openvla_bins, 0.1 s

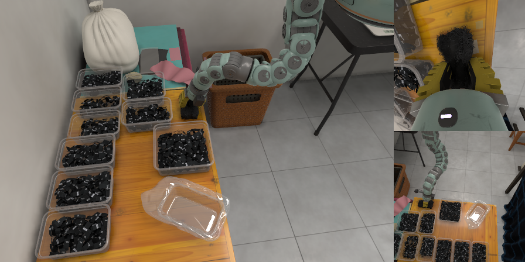R -27 -104 1036, -33 47 82, 94 5 35, 32. Camera 773, 0 -63 -78

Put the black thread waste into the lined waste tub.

129 122 120 128 128 128 80
